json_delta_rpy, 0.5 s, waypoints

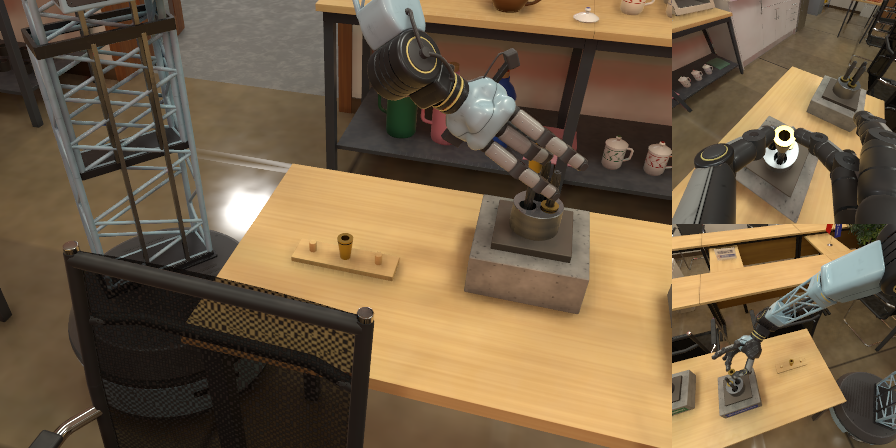R 882 425 270, 34 75 -56, 92 -39 4, 23, tips 0 -24 175, 30 99 175, 0 22 178, -30 95 176. Camera 1477 -339 822, -67 42 -61, 54 84 -1

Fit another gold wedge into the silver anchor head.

{"arm": {"position": {"x": -0.1, "y": -0.3, "z": -57.9}, "grip": 0.05, "thumb": {"thumb_x": 0.0, "thumb_y": 13.4, "thumb_z": -4.5}, "index": {"index_x": 0.0, "index_y": 0.2, "index_z": 0.0}, "middle": {"middle_x": 0.0, "middle_y": -22.1, "middle_z": -8.6}, "ring": {"ring_x": 0.0, "ring_y": -0.1, "ring_z": 0.0}}}
